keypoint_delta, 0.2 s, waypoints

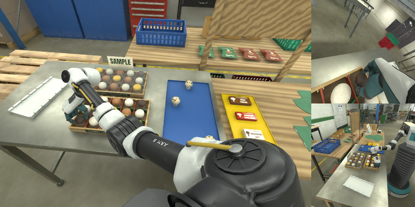R -346 575 429, 0 100 0, -87 0 -49, 25, tips 14 18 125, 15 72 126, 6 44 66, -10 42 59, -22 40 54. Base. Head -43 46. Camera 1471, 1 73 68, 100 -2 0

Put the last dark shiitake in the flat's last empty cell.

R500499500504501502496501497t500498500i500502500m500500501r500499501l500500500 B500500500 E501500
